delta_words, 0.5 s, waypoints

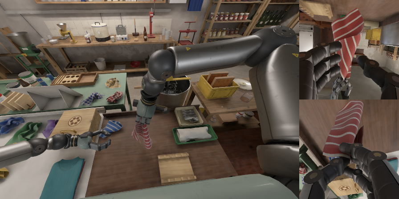R -35 431 269, -20 98 2, -10 0 -100, 0, tips 0 -7 145, 23 -5 144, 0 9 150, -23 -6 144. L -245 587 236, 93 31 19, -20 1 98, 27, tips 0 23 145, 23 -21 147, 0 -21 147, -23 -21 147. Base. Camera 779, 0 73 69, 100 0 0

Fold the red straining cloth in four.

R away 5 cw 15t500512494i500501500m500486494r500501500 L right 18 up 3 away 2 ccw 6t500500500i500500500m500500500r500499500 B500500500
